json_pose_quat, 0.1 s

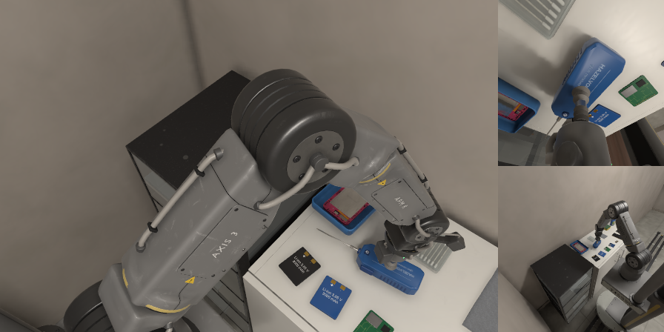R 494 -181 852, 0 0 -100, -59 -81 0, 0. Base. Camera 94 -228 1611, 41 45 -79, 68 -73 -6
{"arm": {"position": [0.494, -0.181, 0.852], "rotation": [0.000, 0.950, -0.312, 0.001], "gripper": 0.000}, "base": [0.000, 0.000, 0.000]}

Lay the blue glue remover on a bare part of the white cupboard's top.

{"arm": {"position": [0.494, -0.181, 0.840], "rotation": [0.000, 0.950, -0.311, 0.001]}}
